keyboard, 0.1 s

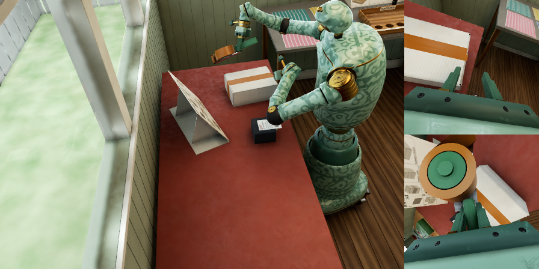R 95 1083 1778, -25 87 -42, 41 49 77, 22. L 309 1208 1661, -12 65 75, 99 -1 17, 50. Base. Camera 1353, -8 70 71, 99 11 0

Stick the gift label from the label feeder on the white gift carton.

R> a10 f7 w3 i2 q1 j2 x10
